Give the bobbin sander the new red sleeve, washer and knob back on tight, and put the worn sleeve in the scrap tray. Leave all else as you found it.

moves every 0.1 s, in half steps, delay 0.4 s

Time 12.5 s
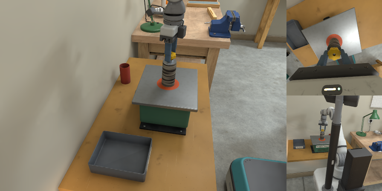C538 R523592423500600500542500591042e612510407

R501498502500502500510
R501498502500502500509
hold
hold
R500500500500508500500
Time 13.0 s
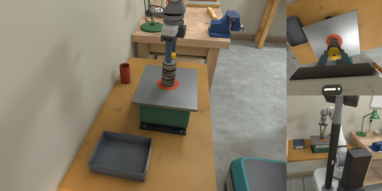C538 R523592423500600500539500592042e612510407

R499500498500550500500
R499500498500596500500
R500500500500624500500
R500500500500630500500
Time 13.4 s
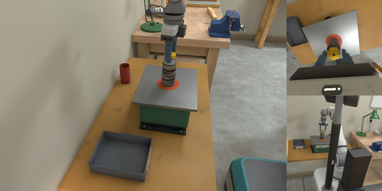C538 R523592424500600500541500591051e612510407

R500500500500630500500
R502498499500630500500
R502498499500630500500
R500498500499630498500
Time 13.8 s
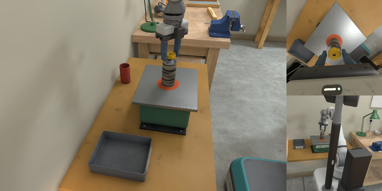C538 R523592424500600500592500539051e612510407

R500500500499630498500
R500500500500630500500
R502500499500630500500
R502498499500630500500
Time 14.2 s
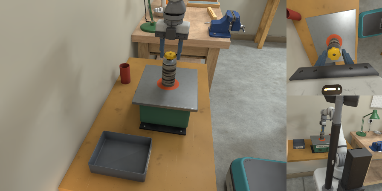C538 R523592423500600500588500452051e612510407

R500500500500630500500
R500500500500630500500
R500500500500630500500
R500500500499630498500
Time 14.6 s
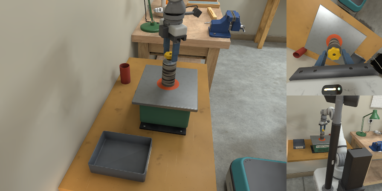C538 R523592423500600500528500404051e612510407

R500500500499630498500
R500500500500630500500
R500498500500630500500
R500498500500630500500
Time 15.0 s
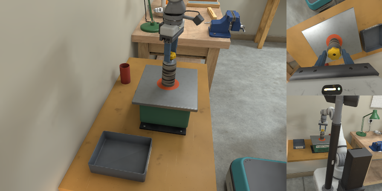C538 R523592423500600500442500418051e612510407

R500500500500630500500
R503500501500620500482
R502500499500580500500
hold
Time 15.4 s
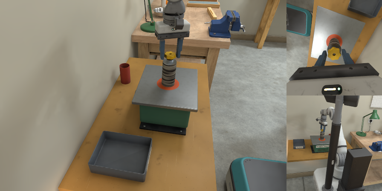C538 R523592423500600500400500505051e612510407

R500500500500506500500
R500500500500492500500
R500500500500450500500
R500500500500402500500
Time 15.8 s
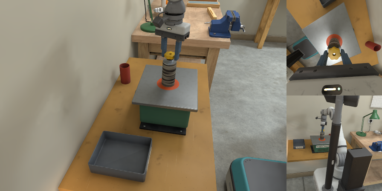C538 R523592424500600500419500559041e612510407

R500500500500376500500
R500500500501372502500
R500500500501370502500
R502500499501370502500
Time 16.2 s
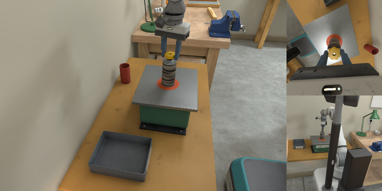C538 R523592424500600500405500531041e612510407

R502500499500370500500
R502500499500370500500
R502500499498370501500
R502500499498370501500
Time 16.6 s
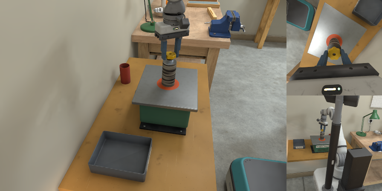C538 R523592424500600500416500445041e612510407

R503500501500370500500
R503500501500370500500
R503500501500370500500
R503500501500370500500
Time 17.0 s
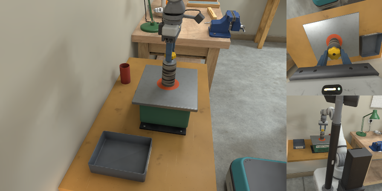C538 R523592423500600500480500402041e612510407

R503500501500370500500
R501500502500370500500
R501500502500370500500
R501500502500370500500
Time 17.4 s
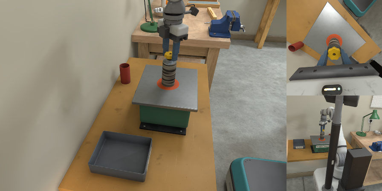C538 R523592423500600500572500431041e612510407

R501500502500368500500
R501500502500368500500
R501500502500370500500
R501500502500378500500
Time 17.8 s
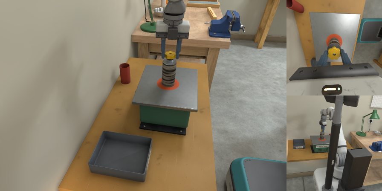C538 R523592423500600500600500502041e612510407

R499500503500420500500
R499500503500466500500
hold
hold
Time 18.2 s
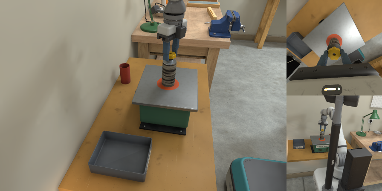C538 R523592423500600500552500585041e612510407

R499500503500500500510
R499500503500500500509
hold
R500500500500502500500
R501500497500510500500
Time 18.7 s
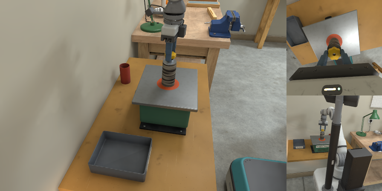C538 R523592423500600500539500592041e612510407

R501500497500550500500
R500498500500596500500
R500498500500624500500
R500498500500630500500
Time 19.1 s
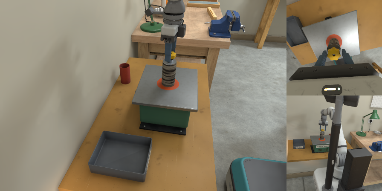C538 R523592424500600500539500592050e612510407

R500500500500630500500
R500500500500630500500
R502500499500630500500
R502500499499630498500
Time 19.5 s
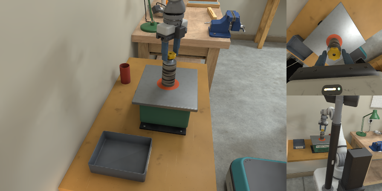C538 R523592424500600500587500549050e612510407

R500500500499630498500
R500500500500630500500
R500500500500630500500
R502498499500630500500
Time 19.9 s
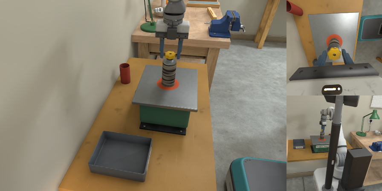C538 R523592423500600500593500463050e612510407

R500498500499630498500
R500500500500630500500
R500500500500630500500
R500500500500630500500
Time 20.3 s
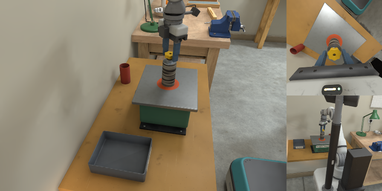C538 R523592423500600500528500404050e612510407

R500498500500630500500
R500500500500630500500
R502500499500630500500
R500500500500630500500
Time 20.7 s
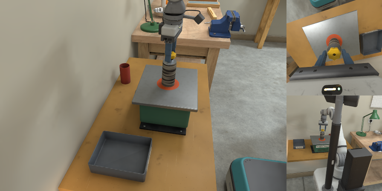C538 R523592423500600500443500418050e612510407

R500498500500630500500
R500498500500622500482
R502500499498580501500
hold
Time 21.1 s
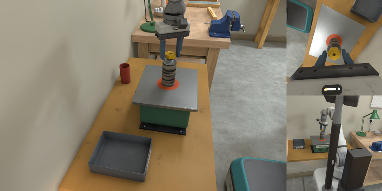C538 R523592423500600500401500483050e612510407

R501500502500506500500
hold
hold
R500498500500490500500
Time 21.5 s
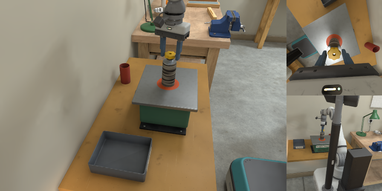C538 R523592423500600500418500557046e612510407

R500498500500450500490
R500498500500404500500
R500498500500376500500
R500498500500370500500
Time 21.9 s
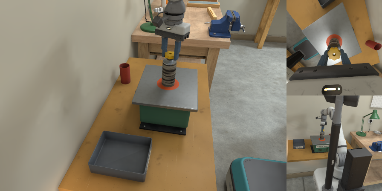C538 R523592423500600500419500559039e612510407

R500498500501370502500
R500498500501370502500
R500498500501370502500
R500498500501370502500
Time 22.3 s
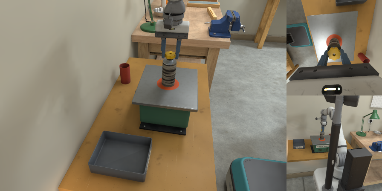C538 R523592423500600500400500498039e612510407

R500498500501370502500
R500498500498370501500
R501498502498370501500
R501498502499370503500
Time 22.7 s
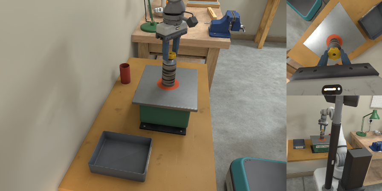C538 R523592423500600500439500421039e612510407

R501498502498370501500
R501498502498370501500
R501498502498370501500
R501498502498370501500
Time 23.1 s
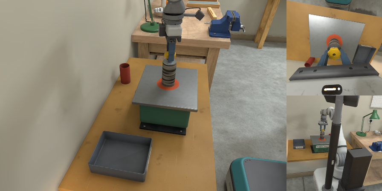C538 R523592423501600500524500403039e612510407

R501498502498370501500
R501498502498370501500
R501498502498370501500
R501498502500370500500
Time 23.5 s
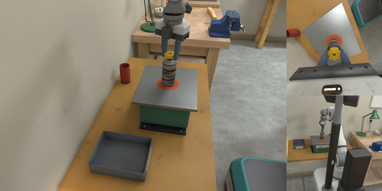C538 R523592423500600501591500459039e612510407

R501498502500370500500
R501498502500378500500
R501498502500418500500
hold
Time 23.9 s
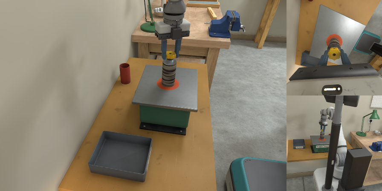C538 R523592423500600500589500545039e612510407

hold
hold
R501498502500500500511
hold
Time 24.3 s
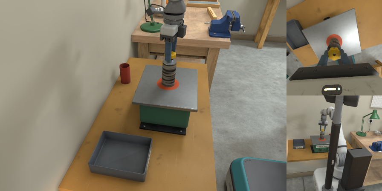C538 R523592423500600500542500591039e612510407

hold
hold
R499500498500526500500
R499500498500574500500
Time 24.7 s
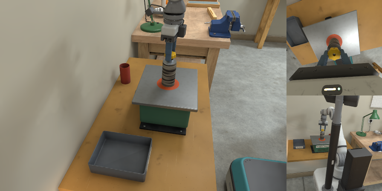C538 R523592424500600500539500592049e612510407

R500500500500612500500
R502500499499626498500
R502500499499626498500
R500500500500628500500
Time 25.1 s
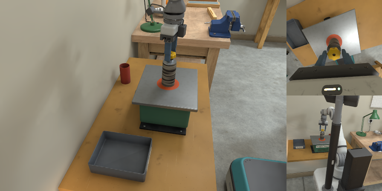C538 R523592424500600500557500582050e612510407

R500500500500628500500
R500498500500628500500
R500498500500628500500
R500500500500628500500
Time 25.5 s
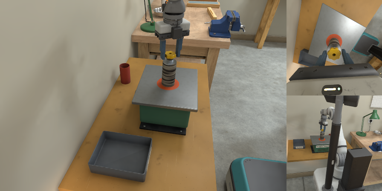C538 R523592423500600500600500509050e612510407

R502500499500628500500
R502500499499626498500
R500498500499626498500
R500500500500628500500
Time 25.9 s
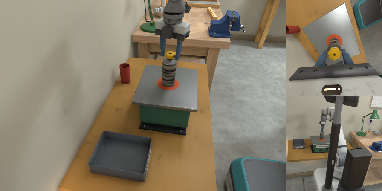C538 R523592423500600500570500428050e612510407

R501500502500628500500
R502500499500628500500
R500498500500628500500
R500500500500628500500
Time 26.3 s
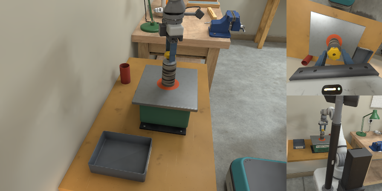C538 R523592423500600500489500401050e612510407

R500498500500628500500
R500500500500628500500
R500500500500626500500
R500500500500626500500
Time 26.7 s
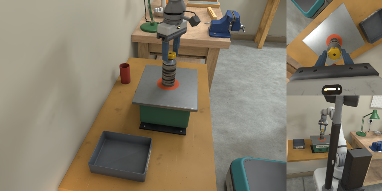C538 R523592423500600500423500437050e612510407

R500498500500602500483
R500500500500556500500
hold
hold
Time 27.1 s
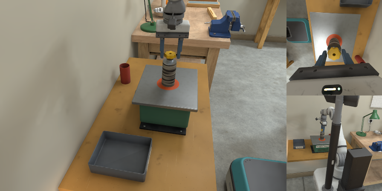C538 R523592423500600500402500519050e612510407

hold
hold
R500498500500472500500
R500498500500426500490
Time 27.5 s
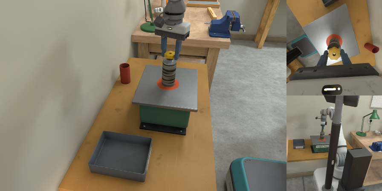C538 R523592423500600500415500552041e612510407

R500498500500388500500
R500498500498374501500
R500498500498374501500
R500496500500374500500
R500496500501372502500
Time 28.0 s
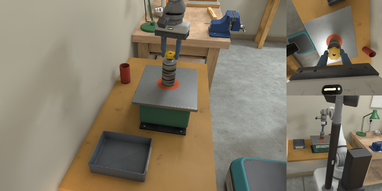C538 R523592423500600500403500523040e612510407

R500496500501372502500
R500496500500372500500
R500496500500372500500
R501496502499372503500
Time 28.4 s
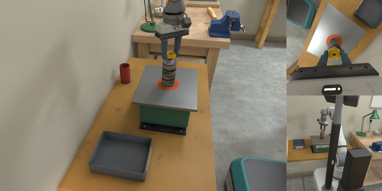C538 R523592423500600500420500440040e612510407

R501494502499372503500
R501494502500372500500
R501494502500372500500
R501494502500372500500
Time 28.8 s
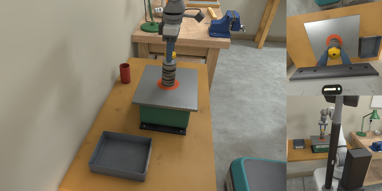C538 R523592423501600500496500400040e612510407

R501494502498372501500
R501492502498372501500
R501492502500372500500
R501492502500372500500
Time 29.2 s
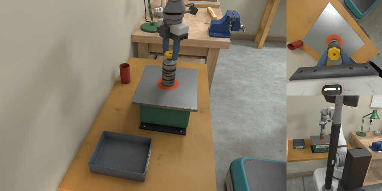C538 R523592423500600500575500434040e612510407

R501492502500372500500
R501492502501372502500
R501492502501372502500
R501490502500398500500
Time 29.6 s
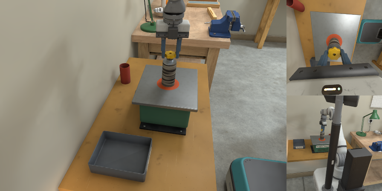C538 R523592423500600500599500516040e612510407

R500492500500446500500
R500500500
hold
hold
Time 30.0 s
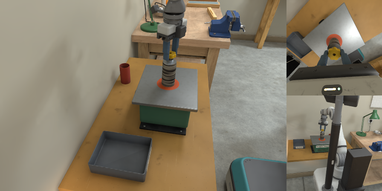C538 R523591423500600500551500586040e612510407

R502484499
R502466499500502500500
R502450495500516500500
R504450489500536500500
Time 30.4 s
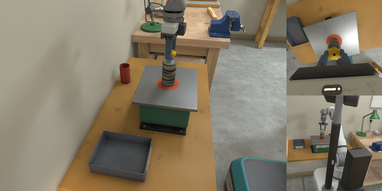C538 R523590423500600500539500592040e612510407

R509468481500568500500
R516488476500596500500
R516500471500610500500
R516500471500612500500
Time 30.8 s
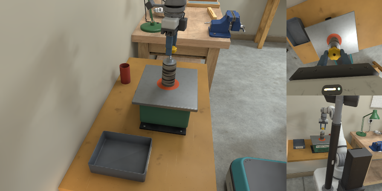C538 R523584423500600500546500589040e614508406

R515500469499612498500
R515500469499612498500
R516502471499614498500
R516502471500614500500
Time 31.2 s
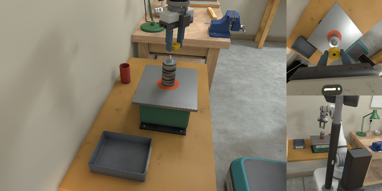C538 R525581419500600500586500552040e617506404

R516500471500612500500
R515498469500612500500
R515500469499612498500
R516504471499614498500
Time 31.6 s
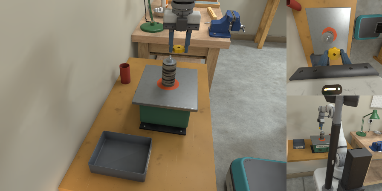C538 R529581412501600500594499467040e620503401

R515514474500614500500
R512528477500612500500
R508558483500610500500
R504584489500606500500
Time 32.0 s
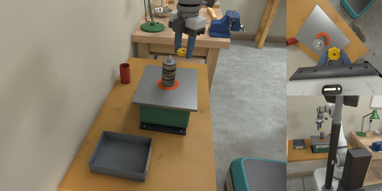C538 R531582407500600500553500415040e622501399

R503604497500600500500
R500608500500594500500
R500602500500586500500
R500592500500574500500
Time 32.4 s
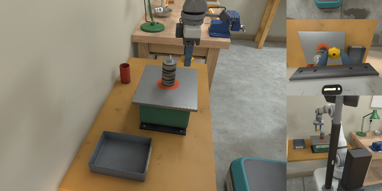C538 R534590402500600500469500405040e622501397

R500570500500546500500
R500552500500520500500
R500532500
R500520500500500500518
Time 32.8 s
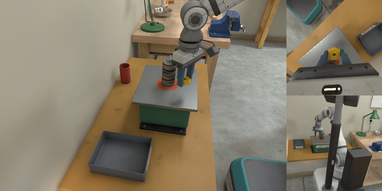C538 R534611402500600500419500441040e615507398

R500508500
hold
hold
hold
